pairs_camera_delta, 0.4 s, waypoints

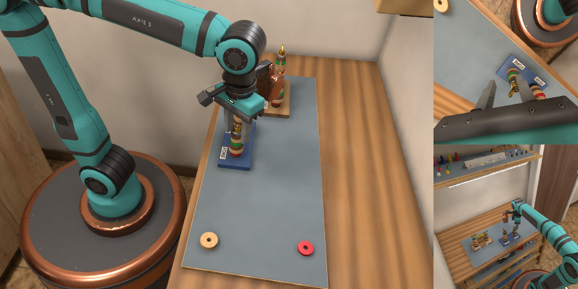R 48 -29 851, 0 71 70, -68 -52 52, 43. Camera 712, 0 -71 -71

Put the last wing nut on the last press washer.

position x=+7 y=-18 z=+19 rotation rx=+0.0 ry=-0.1 rz=+0.1 grip=+1
